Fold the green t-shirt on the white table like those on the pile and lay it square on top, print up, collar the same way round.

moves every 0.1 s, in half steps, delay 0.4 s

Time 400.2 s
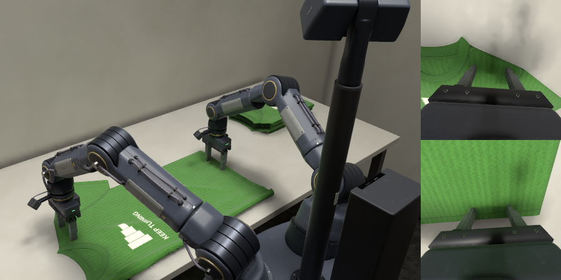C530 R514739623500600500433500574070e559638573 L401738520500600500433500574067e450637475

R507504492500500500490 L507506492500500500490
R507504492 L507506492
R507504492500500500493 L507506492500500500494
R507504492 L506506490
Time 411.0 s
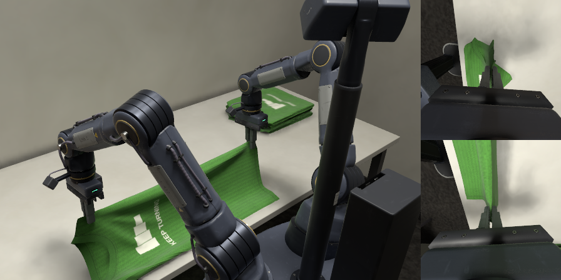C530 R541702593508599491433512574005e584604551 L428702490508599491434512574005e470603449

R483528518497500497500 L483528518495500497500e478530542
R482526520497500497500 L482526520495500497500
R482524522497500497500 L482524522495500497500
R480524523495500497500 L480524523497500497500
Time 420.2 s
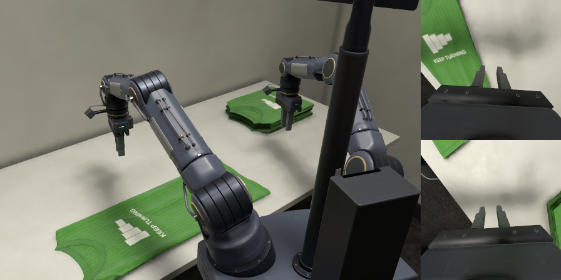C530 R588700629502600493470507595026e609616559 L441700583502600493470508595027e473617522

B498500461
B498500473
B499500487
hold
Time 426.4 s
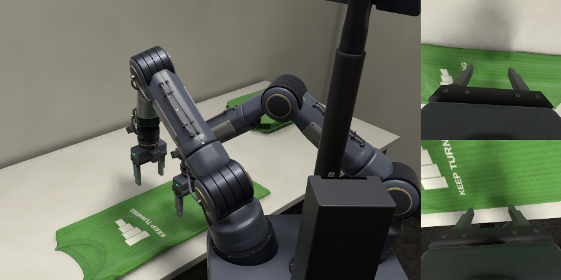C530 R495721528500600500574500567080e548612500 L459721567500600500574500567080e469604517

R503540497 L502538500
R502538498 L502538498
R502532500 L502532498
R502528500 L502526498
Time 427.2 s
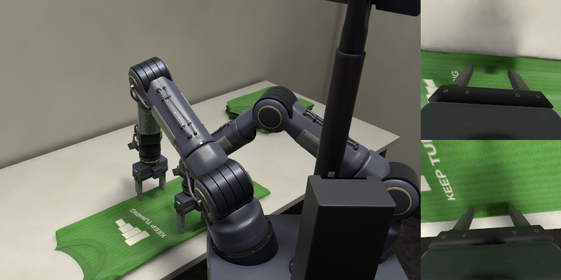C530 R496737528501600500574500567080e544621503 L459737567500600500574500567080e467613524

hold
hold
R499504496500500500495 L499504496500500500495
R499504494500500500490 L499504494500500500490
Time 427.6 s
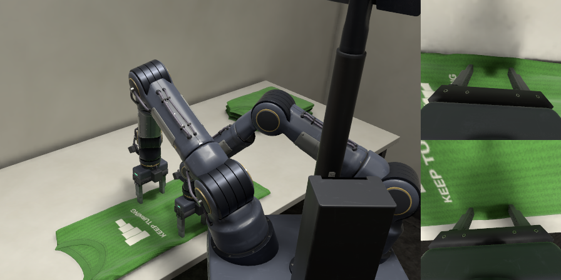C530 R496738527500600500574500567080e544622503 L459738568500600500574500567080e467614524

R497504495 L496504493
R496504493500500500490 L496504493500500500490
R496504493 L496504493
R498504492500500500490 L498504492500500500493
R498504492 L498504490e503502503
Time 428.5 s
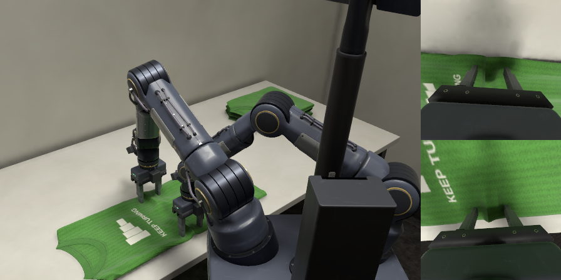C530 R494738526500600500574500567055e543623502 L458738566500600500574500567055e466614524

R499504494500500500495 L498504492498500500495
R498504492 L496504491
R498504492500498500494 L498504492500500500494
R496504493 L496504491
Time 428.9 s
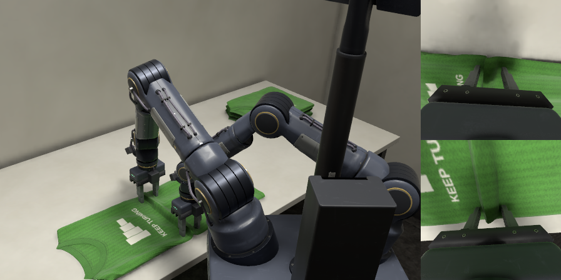C530 R493738525500600500574500567043e543623501 L457738566500600501574500567044e466614523

R496504493500500500495 L498504492500500500494
R496504493 L498504490
R498504492500500500494 L498504492500500500494
R498504492 L496504491
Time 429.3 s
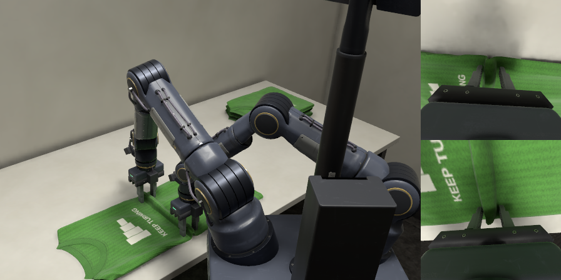C530 R493738525500600501574500568037e543624501 L456738565500600501574500567038e465614523

R498504492498500500495 L498504492498500500495
R498504492 L498504492
R498504492500500500494 L498504492500500500494
R498504490 L496504491
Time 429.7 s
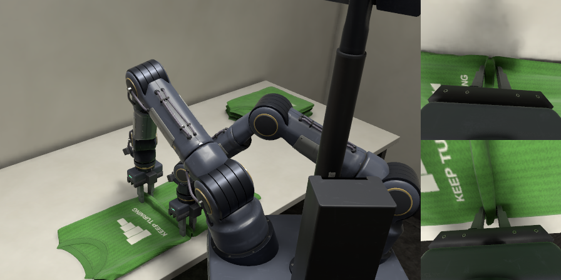C530 R491738524500600501574500567022e542624500 L455738564500600501574500567023e465613522

R498504490500500500494 L496504491500500498493
R498504492 L498504492
R498504492500500498494 L498504492498500500495
R496504493 L498504490
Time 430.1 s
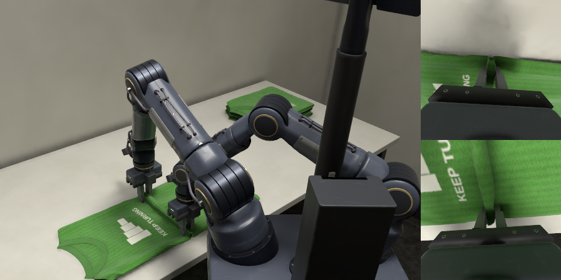C530 R491738523500600501574500567014e542624499 L454738563500600501574499567013e464613521

R498506492498500500495 L496504491498500500495
R498506492498500500495 L496504491500500500495
R498506492500500500495 L498504492
R498506492500500500495 L498504492
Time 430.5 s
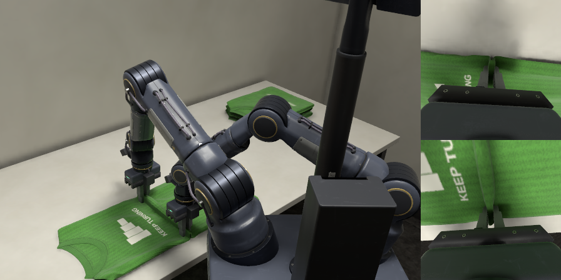C530 R490738522500600501574499567011e541625499 L454738563500600501574500567010e464613521

R501506494500500500495
hold
hold
hold
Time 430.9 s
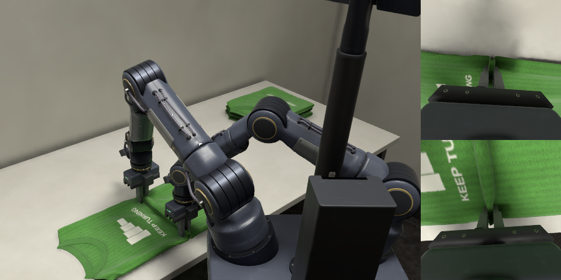C530 R489738522500600501574499567010e541625498 L453738562500600501574499567009e463613520

hold
Le491508498
Le477514487
Le462520478
Le457524473
L503506495e457528471
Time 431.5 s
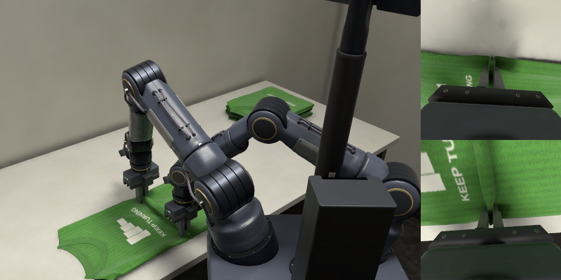C530 R489738522500600501574499567008e541625498 L453738562500600501574499567009e463613520

Le456532469
Le456534469
Le454540467
Le455544465
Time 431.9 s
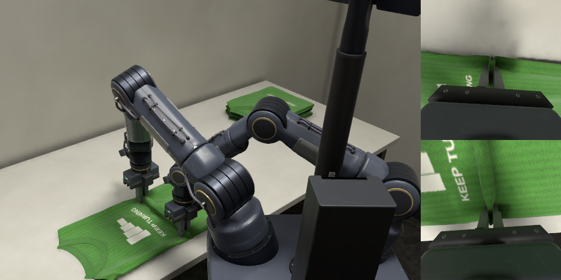C530 R489738522500600501574499567008e541625498 L453738562500600501574499567009e455617514

Le457548464
R503504495 Le459552464
Le459560464
Le461566463
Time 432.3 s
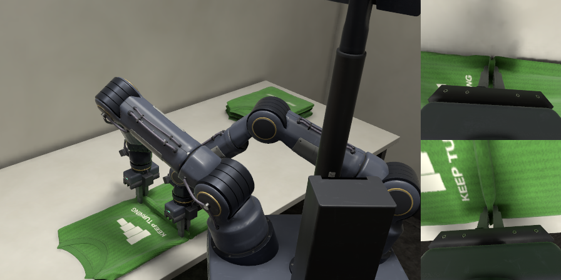C530 R489738522500600501574499567008e541625498 L453738562500600501574500567009e447623507

R503504495 L501504496e468562466
R503498495 L501498494e480540476
R501490494 L501490494e494510489
R500478492 L499480494498500500500
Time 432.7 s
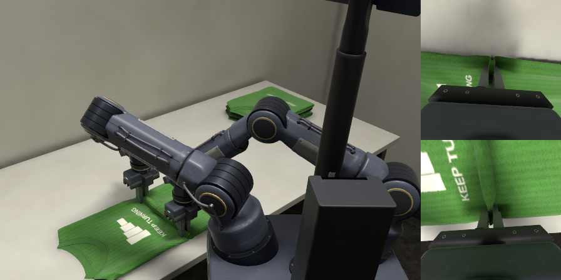C530 R489738522500600501574499567008e541625498 L453738562500600501574500567009e439633499

R498468492e504482489 L497468495
R498460492e505478487 L497458495
R496454493e508476488 L496452493
R496450493e508476490 L494450493
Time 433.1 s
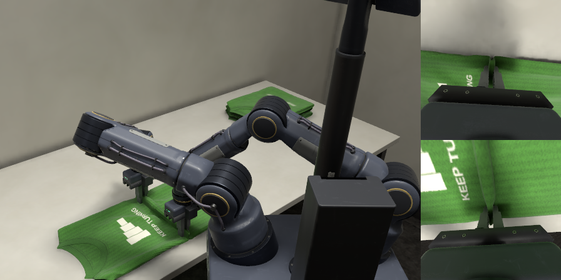C530 R489736521500600501574499567008e541624498 L452736561500600500574500567008e437636496

R494450493e508476490 L494452493
R494454491e508480492 L494454493
R494452491e508480492 L494452493
R496452491e508480492 L494450491
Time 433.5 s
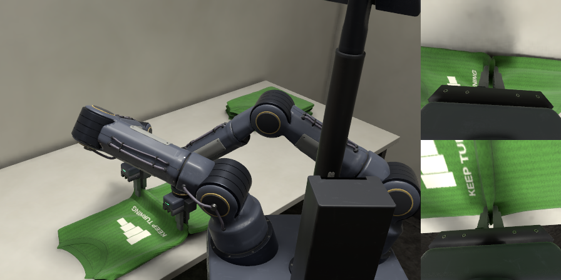C530 R488726520500600500574500567008e543618495 L451726560500600500574500567008e438631493

R494452493e508480490 L494452491
R494454491e508484490 L494452491
R494454491e508484490 L494452491
R494452489e508484492 L494452491
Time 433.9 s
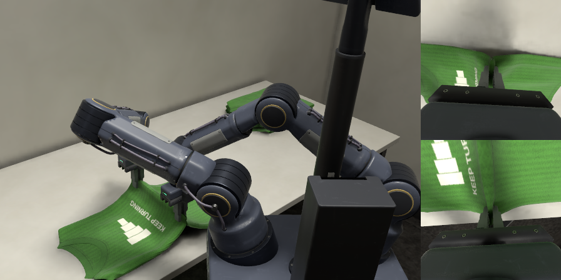C530 R486718518500600500574500567008e545613493 L449718559500600500574500567008e439625489

R494452491e507484492 L494452491
R494454491e507488492 L494454491
R492452492e507488492 L494452491
R494452491e507490492 L494452489
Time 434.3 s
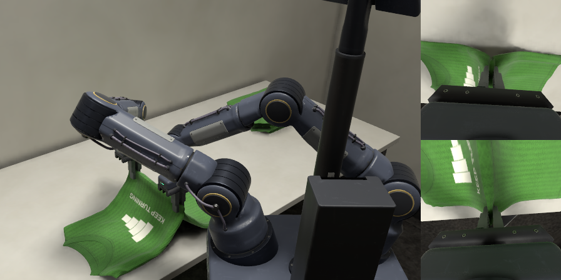C530 R485708517500600501574500567008e547609492 L448708557500600500574500567008e440619485

R494452491e507490492 L494450491
R494452491e507490492 L492452492
R494454491e505490493 L494452493
R496452491e505490495 L494452493
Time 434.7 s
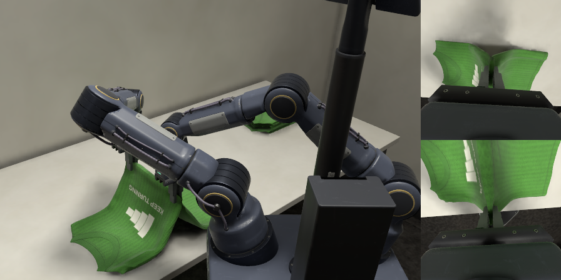C530 R483699515500600500574499567008e549606490 L446699556500600500574500567008e442614482

R496452493e505492495 L496452493
R496452493 L496452491
R496452493 L494450491
R496452491 L494450493
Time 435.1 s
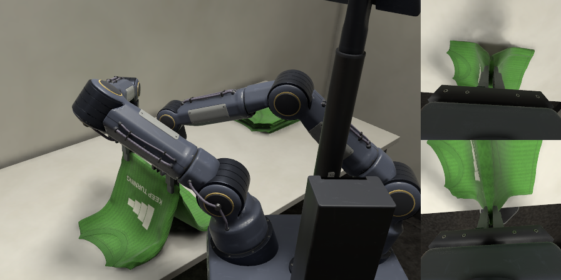C530 R481690514500600501574499567008e551603488 L445690554500600500574500567008e445609479

R496452493 L496452493
R496452493 L496452493
R496452493 L496452493
R496452493 L496450493
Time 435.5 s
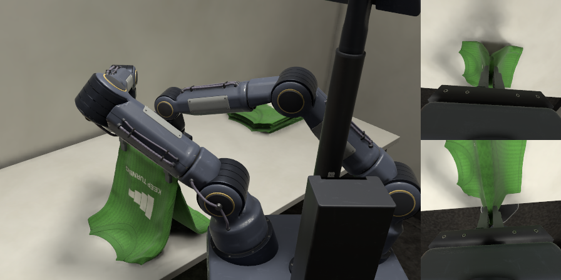C530 R480680513500600501574500567008e552601487 L443680553500600500574500567008e448604477

R496452493 L496452493
R496452493 L497452495e507492494
R496452493 L497450495e505494495
R499452494 L496450493
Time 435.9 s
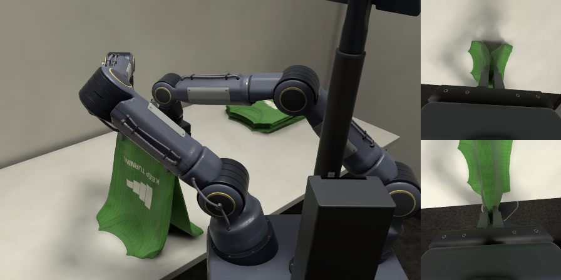C530 R479670512500600501574499567008e553600487 L442670552500600500574500567008e451600475

R499454494 L499454494
R499460494 L499460494
R499468494 L499466496
R501476496 L499474496
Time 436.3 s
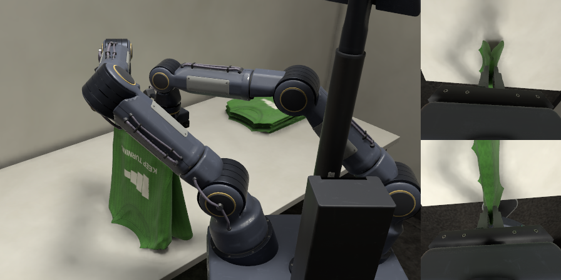C530 R478661511500600501574499567008e553600487 L441661551500600500574500567008e453598474

R502482498 L501480496
R502490498
hold
hold
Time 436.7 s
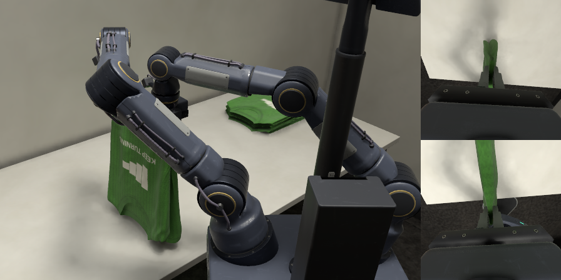C530 R477654510500600500574499567008e552601487 L440654551500600500574500567008e454596473

hold
hold
hold
hold
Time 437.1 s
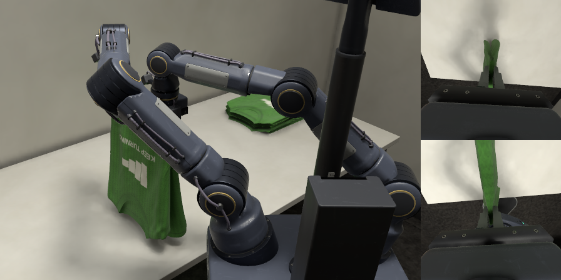C530 R477653510500600500574499567008e552602487 L440653550500600500574500567008e455596473

hold
hold
hold
hold
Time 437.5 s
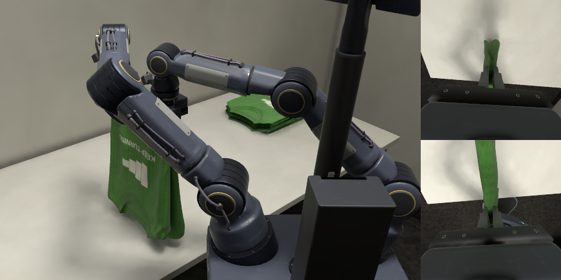C530 R477653510500600500574499567008e552602487 L440653550500600500574500567008e455596473

hold
hold
hold
hold
